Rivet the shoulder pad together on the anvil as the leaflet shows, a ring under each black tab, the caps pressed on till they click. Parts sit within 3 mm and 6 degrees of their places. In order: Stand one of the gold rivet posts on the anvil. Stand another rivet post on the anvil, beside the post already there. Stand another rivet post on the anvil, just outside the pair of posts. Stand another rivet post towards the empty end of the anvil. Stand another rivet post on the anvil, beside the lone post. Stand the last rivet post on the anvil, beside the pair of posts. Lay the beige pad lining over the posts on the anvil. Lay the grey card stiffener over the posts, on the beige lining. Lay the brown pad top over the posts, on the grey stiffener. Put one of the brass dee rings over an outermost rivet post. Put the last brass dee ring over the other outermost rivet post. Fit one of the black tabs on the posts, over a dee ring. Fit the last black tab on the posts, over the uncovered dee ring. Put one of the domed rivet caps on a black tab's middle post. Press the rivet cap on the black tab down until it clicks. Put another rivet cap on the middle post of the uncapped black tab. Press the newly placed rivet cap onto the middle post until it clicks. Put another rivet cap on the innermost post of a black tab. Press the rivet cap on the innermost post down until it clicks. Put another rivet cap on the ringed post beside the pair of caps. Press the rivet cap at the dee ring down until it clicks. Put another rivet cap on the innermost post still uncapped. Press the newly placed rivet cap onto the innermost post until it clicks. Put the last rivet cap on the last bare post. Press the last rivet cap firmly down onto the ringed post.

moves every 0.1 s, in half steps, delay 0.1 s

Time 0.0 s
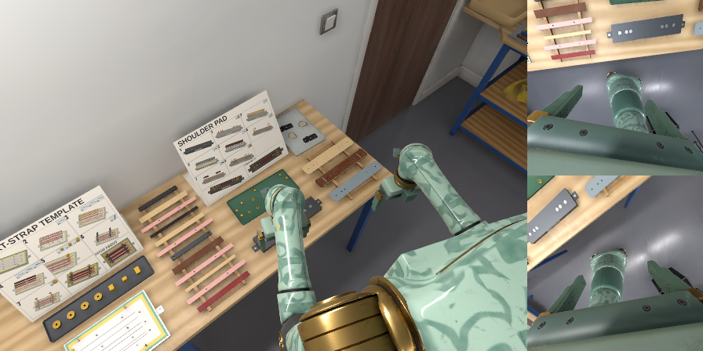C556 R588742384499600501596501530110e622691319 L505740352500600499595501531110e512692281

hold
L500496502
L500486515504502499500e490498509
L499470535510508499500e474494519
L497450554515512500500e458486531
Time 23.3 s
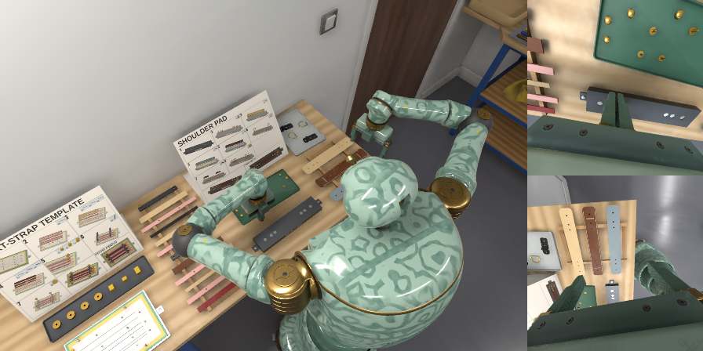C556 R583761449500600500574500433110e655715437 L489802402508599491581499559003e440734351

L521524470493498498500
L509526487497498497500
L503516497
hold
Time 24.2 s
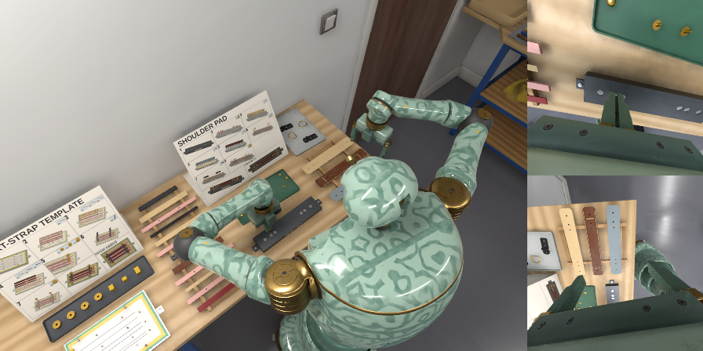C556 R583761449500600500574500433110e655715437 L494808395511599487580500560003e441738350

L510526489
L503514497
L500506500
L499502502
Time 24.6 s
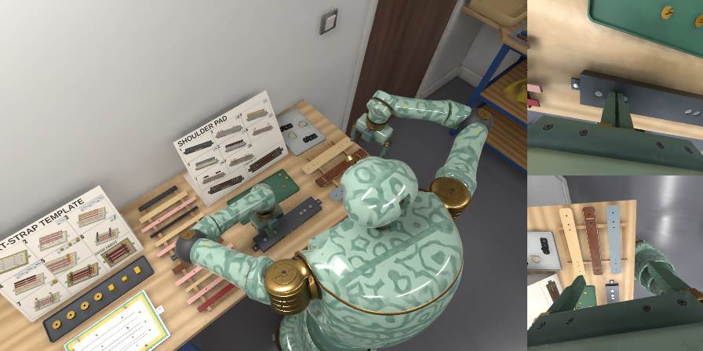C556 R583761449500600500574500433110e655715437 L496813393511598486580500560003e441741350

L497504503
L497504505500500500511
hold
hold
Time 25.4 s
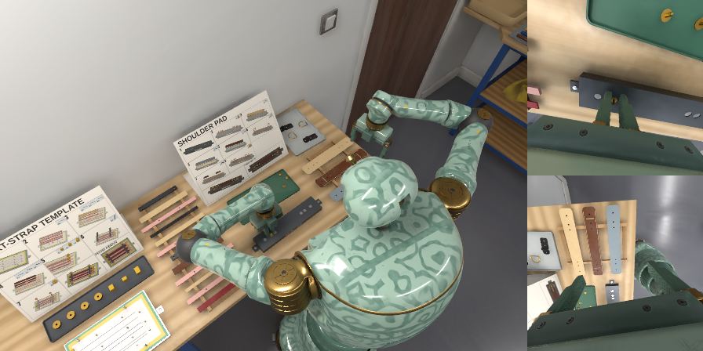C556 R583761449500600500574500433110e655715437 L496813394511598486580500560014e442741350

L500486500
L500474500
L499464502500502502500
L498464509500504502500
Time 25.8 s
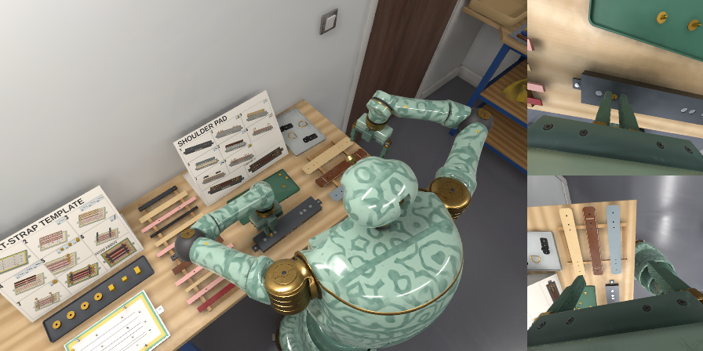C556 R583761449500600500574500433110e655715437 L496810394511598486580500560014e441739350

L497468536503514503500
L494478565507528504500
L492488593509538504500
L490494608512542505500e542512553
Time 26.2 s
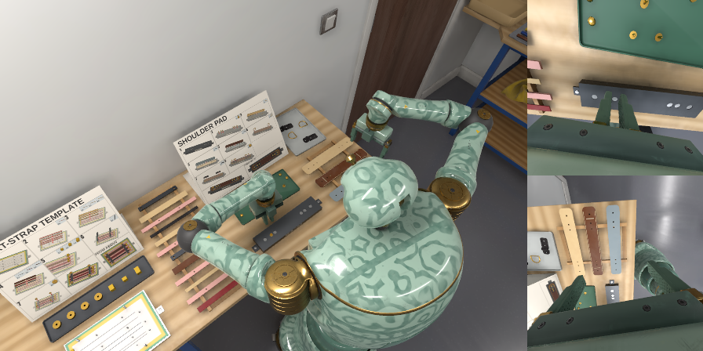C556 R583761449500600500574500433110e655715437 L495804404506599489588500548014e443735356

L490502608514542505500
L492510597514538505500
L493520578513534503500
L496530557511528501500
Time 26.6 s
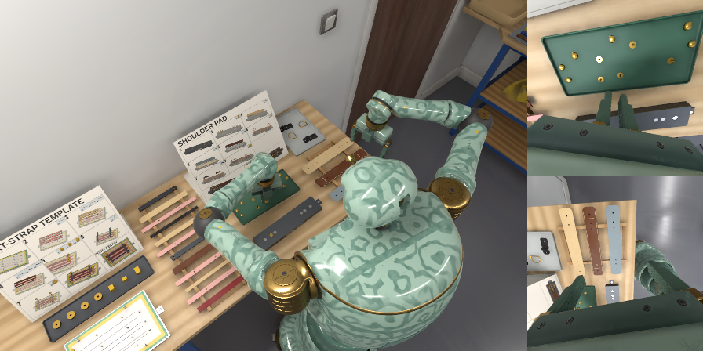C556 R583761449500600500574500433110e655715437 L492806427501600496598500518014e455739368

L497534530509518502500
L499532511506512500500
L500520500
hold
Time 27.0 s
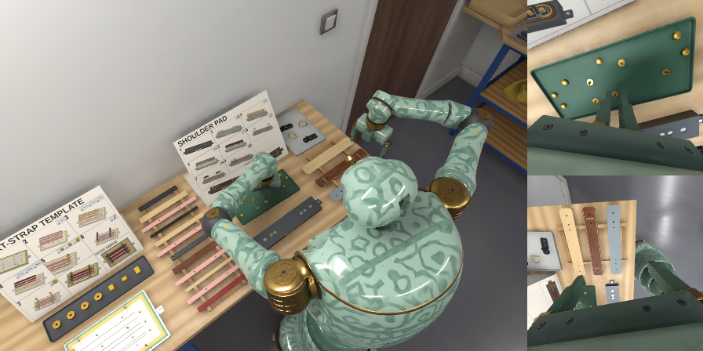C556 R583761449500600500574500433110e655715437 L492812431500600500600500508014e458744369

hold
hold
L500512500
L502524500
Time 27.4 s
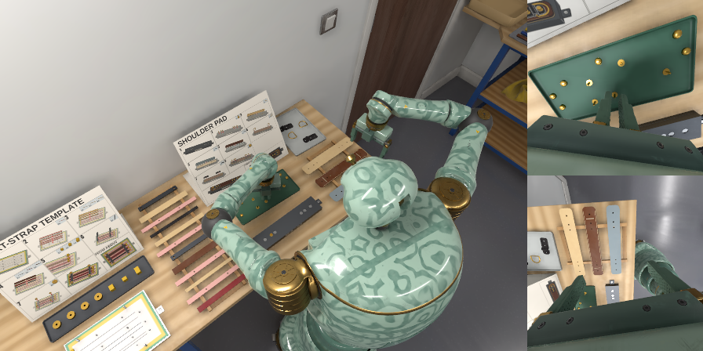C556 R583761449500600500574500433110e655715437 L492812431500600500600500508014e457744369

L502522500500500502500
L500510500
L500502500
hold
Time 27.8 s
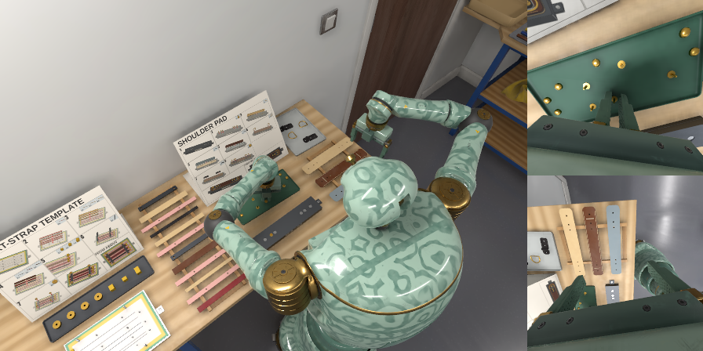C556 R583761449500600500574500433110e655715437 L492816431500600500600500508014e459746369

L500500498500500500486
hold
hold
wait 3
L502490500
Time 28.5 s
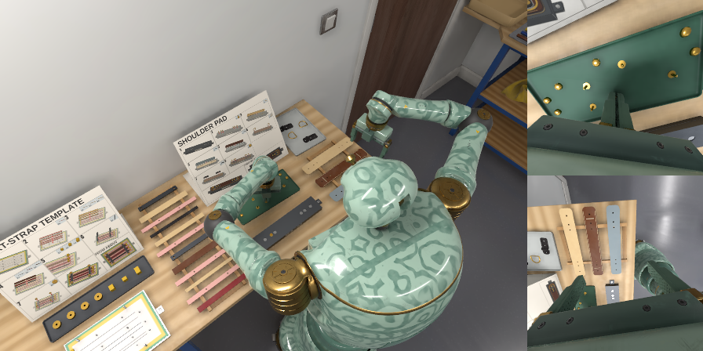C556 R583761449500600500574500433110e655715437 L492816431500600500600500508002e459746369

L502478500
L500466500
L501460496
L505452478496504499500
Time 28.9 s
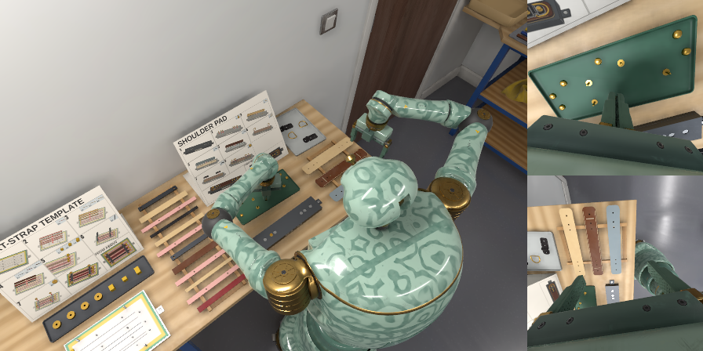C556 R583761449500600500574500433110e655715437 L492810431500600500600500508002e457743369

L511450454489510499500
L518462423487514499500
L524480401485516500500
L525494395484516500500
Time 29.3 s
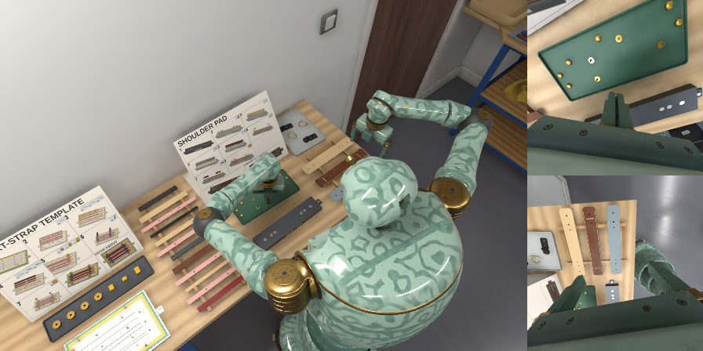C556 R583761449500600500574500433110e655715437 L496802416500600494600500498002e451737365

L524504401484514500500
L521514418486512501500
L515524438490510501500
L509530463492506500500
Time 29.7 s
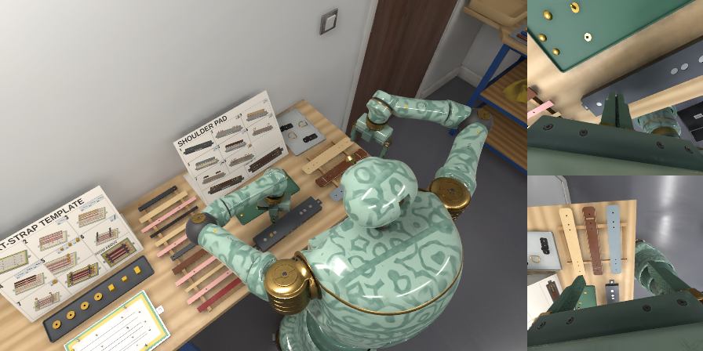C556 R583761449500600500574500433110e655715437 L500804401498599486599501490002e448737362

L502530485496504499500
L500520498
hold
hold
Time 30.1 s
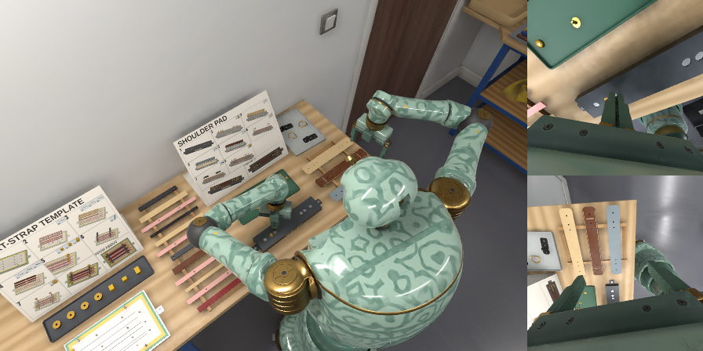C556 R583761449500600500574500433110e655715437 L501809398498599483599500487002e448741360

hold
L500510492
L501520487
L501518489
L501510496
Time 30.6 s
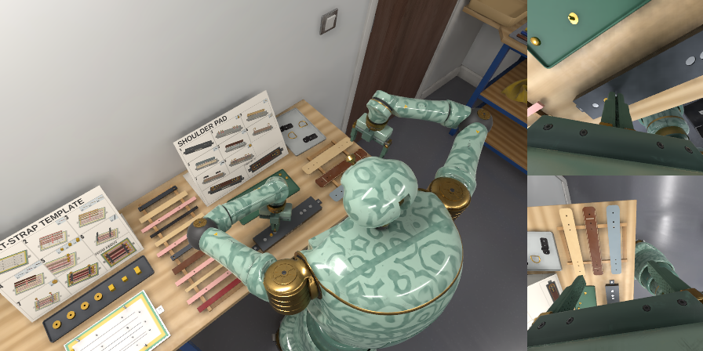C556 R583761449500600500574500433110e655715437 L501812396498599483599500487002e448743359

L500506500
L501504504
L501502504
L501502504500500500512
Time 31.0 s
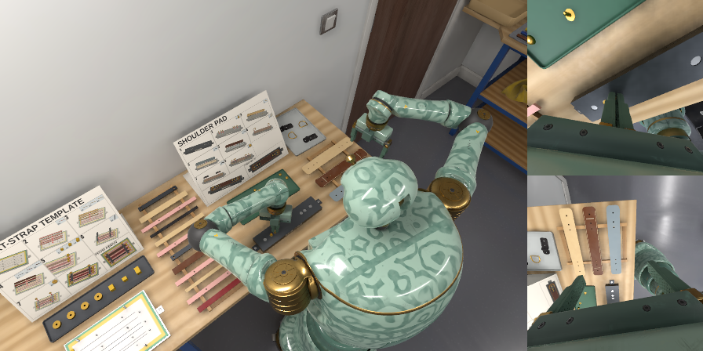C556 R583761449500600500574500433110e655715437 L501813396498599483599500487002e449743359

hold
L501502504
hold
hold
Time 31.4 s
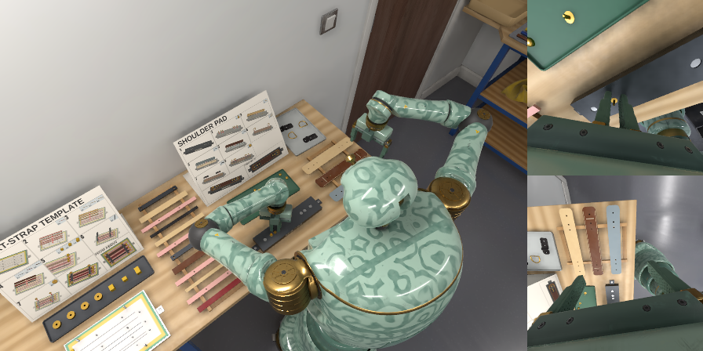C556 R583761449500600500574500433110e655715437 L501813397498598482599500487014e449743360

hold
hold
L500486500
L500474500
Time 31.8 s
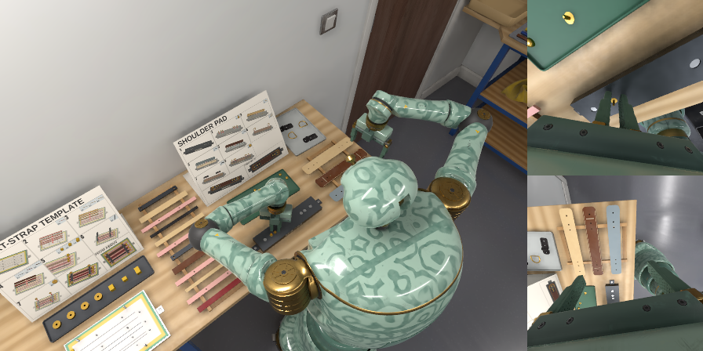C556 R583761449500600500574500433110e655715437 L501813397498598483599500487014e449743360

L500466500
L495466505
L484468527504502501500
L471476549508502500500e498492500
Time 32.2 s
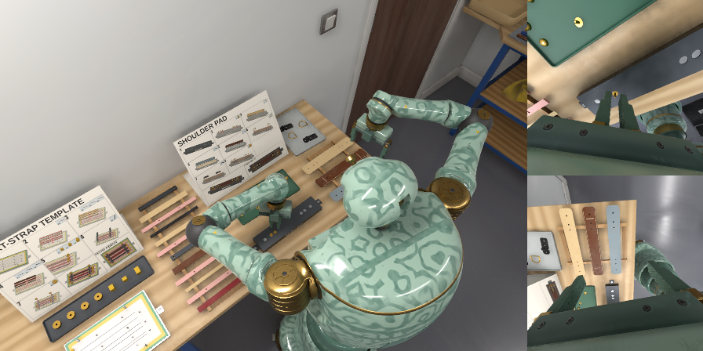C556 R583761449500600500574500433110e655715437 L500806398498599483599500487014e448739361

L459486568512504497500
L452496578514504497500
L450504581514504499500
L457510573512504499500
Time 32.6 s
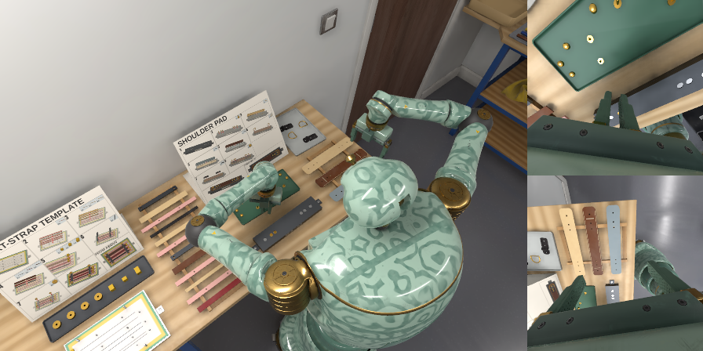C556 R583761449500600500574500433110e655715437 L490804415499600493599500484014e448739361

L467522556512504499500
L477532539510502499500
L488534519508502500500
L498530507
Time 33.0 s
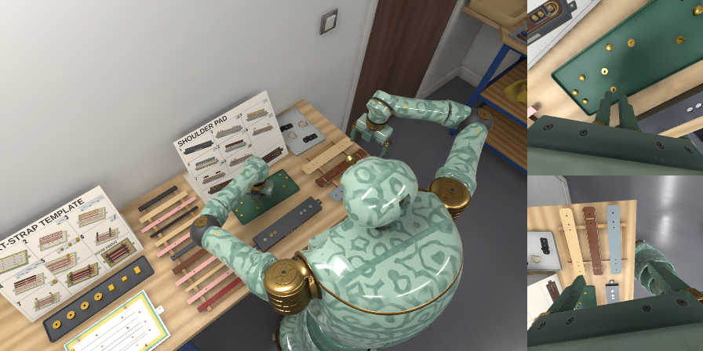C556 R583761449500600500574500433110e655715437 L484809424500600498598500483014e450742362

L502518500
hold
hold
hold
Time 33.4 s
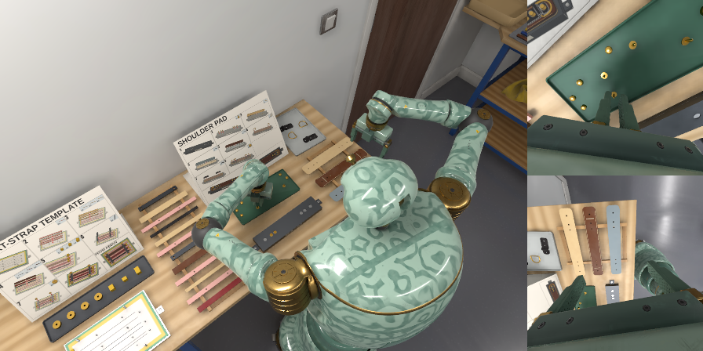C556 R583761449500600500574500433110e655715437 L484812424500600500598500482014e451744361

L500512500502500500500
L498524500
L500520500
L500510500
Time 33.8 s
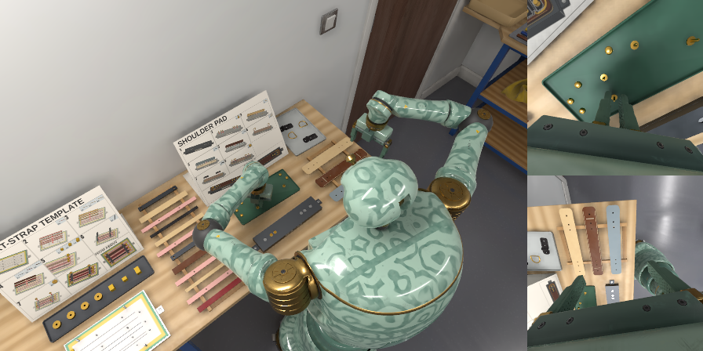C556 R583761449500600500574500433110e655715437 L484816424500600500598500482014e452746361

hold
hold
L500500498500500500486
hold
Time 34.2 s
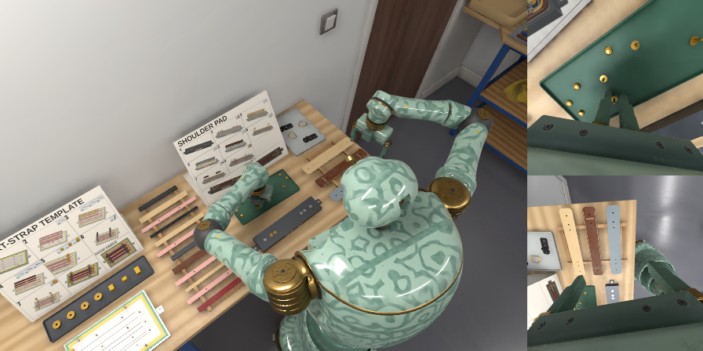C556 R583761449500600500574500433110e655715437 L484816424500600500598500482006e452747361

hold
hold
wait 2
L502490500
L502478500
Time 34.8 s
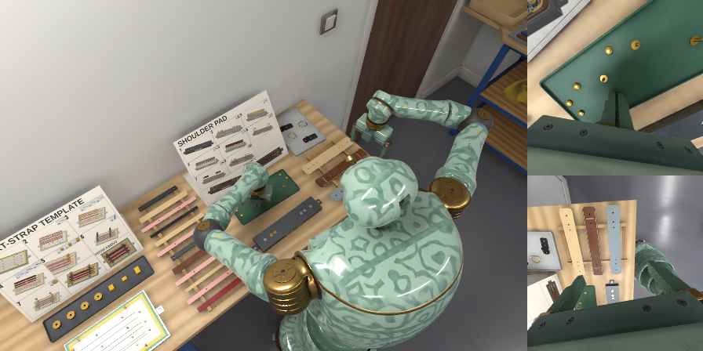C556 R583761449500600500574500433110e655715437 L484816424500600500598500482003e452747361

L500466500
L501460496498498500500
L504452476494492501500
L507450455490484502500
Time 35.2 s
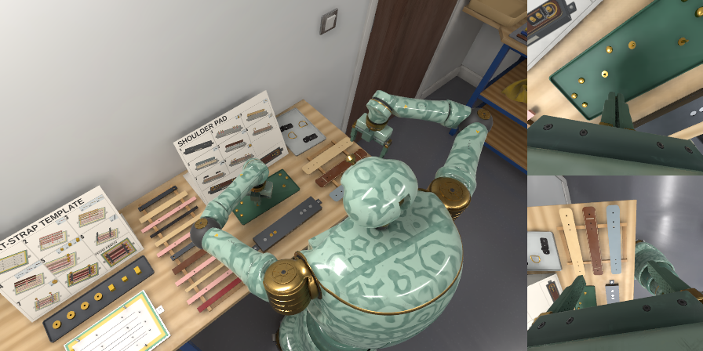C556 R583761449500600500574500433110e655715437 L485807422499600499599500485003e449742361

L514462424488480501500
L518480399485476500500
L520494392485476500500
L518502401485478500500
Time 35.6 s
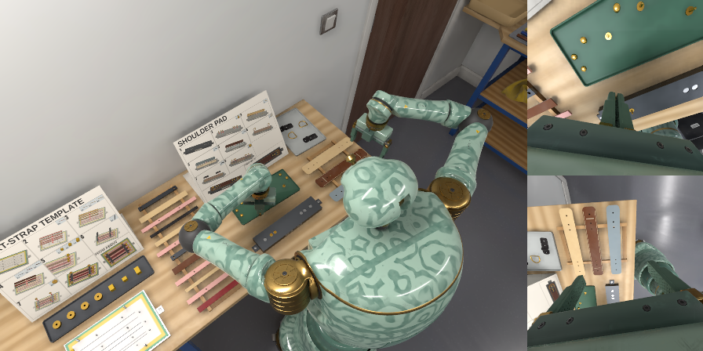C556 R583761449500600500574500433110e655715437 L488802406500600492600500499003e444737356

L517514419485482500500
L513524439489484499500
L507532463493488498500
L502530485496494499500
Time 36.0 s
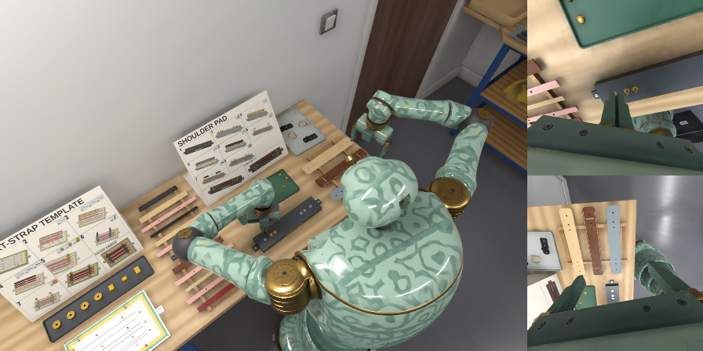C556 R583761449500600500574500433110e655715437 L491806391502599485599500511003e440737350

L501518496
L502506500
hold
hold
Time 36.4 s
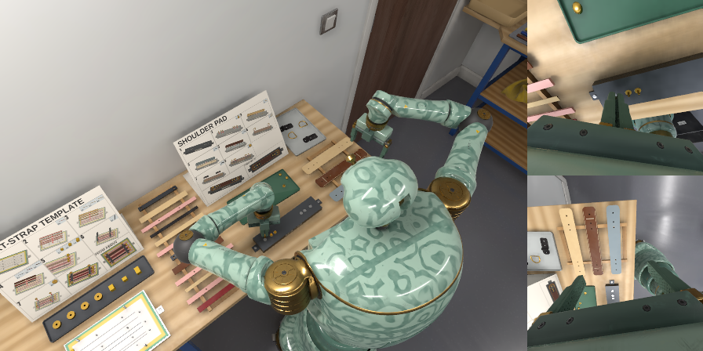C556 R583761449500600500574500433110e655715437 L491809390502599483599500513003e440739349

L500510494
L501518489
L502516491e502518491
L501510496
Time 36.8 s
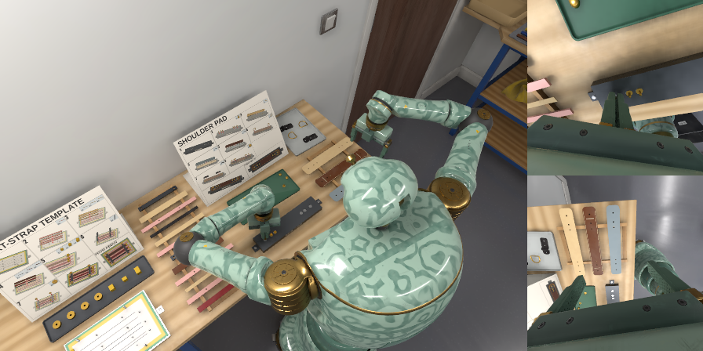C556 R583761449500600500574500433110e655715437 L491812389502599483599500513003e440740348

L500506500
L499504504
hold
L501500504500498500511
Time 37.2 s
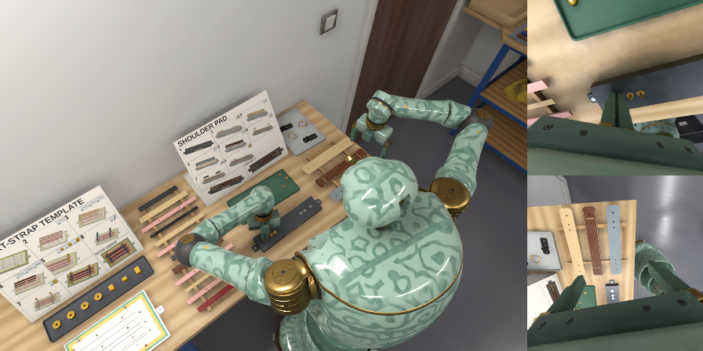C556 R583761449500600500574500433110e655715437 L491813389502598483599500513003e441742348

hold
L501500504
hold
hold
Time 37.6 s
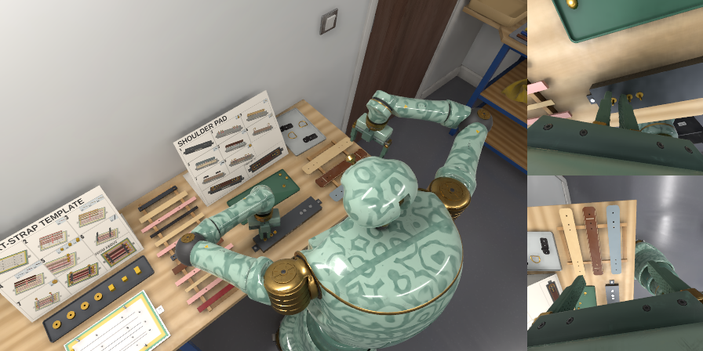C556 R583761449500600500574500433110e655715437 L491813390502598483599500514014e441742349

hold
L500488498
L500474498
L500466502
L498464509
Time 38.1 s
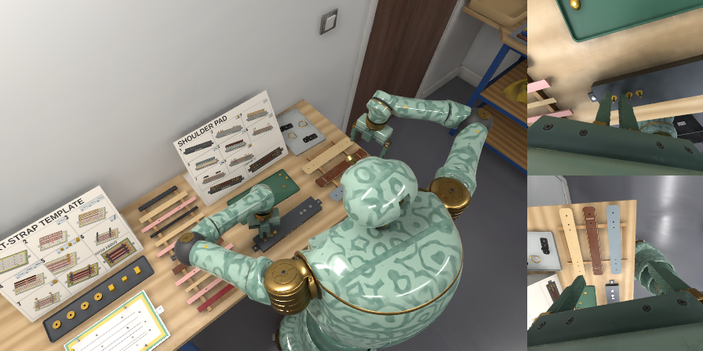C556 R583761449500600500574500433110e655715437 L491809390502599483599500514014e440740349

L491470531502502501500
L486478557506502500500
L479488582508504500500
L473494598511504501500
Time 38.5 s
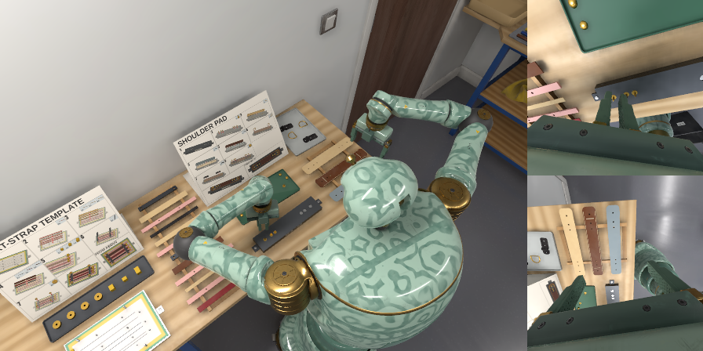C556 R583761449500600500574500433110e655715437 L489804399502599486599500513014e442737353

L471498604513504501500
L473500604513502501500
L475504597513502503500
L476510586513504503500
